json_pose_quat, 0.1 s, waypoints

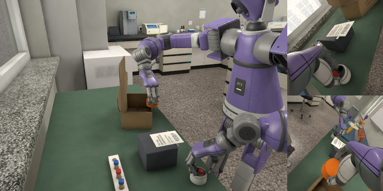R 377 -199 1057, 0 0 -100, 15 99 0, 50, tips 15 15 124, 21 81 125, 4 79 125, -12 74 122. L 390 177 947, 0 0 -100, -70 72 0, 27, tips 15 -26 124, 21 -67 126, 3 -68 125, -12 -65 121. Base. Camera 808 583 1455, -41 -83 -39, -90 45 -1
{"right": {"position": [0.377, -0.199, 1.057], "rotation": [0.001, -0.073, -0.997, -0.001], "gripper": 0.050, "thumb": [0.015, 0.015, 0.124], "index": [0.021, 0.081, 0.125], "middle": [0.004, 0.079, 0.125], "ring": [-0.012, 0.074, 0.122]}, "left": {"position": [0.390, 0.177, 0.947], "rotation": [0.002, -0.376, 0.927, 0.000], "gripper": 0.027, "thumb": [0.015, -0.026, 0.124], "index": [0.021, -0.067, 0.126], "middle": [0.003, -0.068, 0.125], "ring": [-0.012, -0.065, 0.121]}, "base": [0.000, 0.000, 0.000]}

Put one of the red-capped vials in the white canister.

{"right": {"position": [0.376, -0.199, 1.057], "rotation": [0.000, -0.075, -0.997, -0.003], "gripper": 0.036, "thumb": [0.016, 0.027, 0.123], "index": [0.021, 0.073, 0.125], "middle": [0.004, 0.074, 0.125]}, "left": {"gripper": 0.028, "index": [0.021, -0.068, 0.126], "middle": [0.003, -0.068, 0.126], "ring": [-0.012, -0.069, 0.122]}}
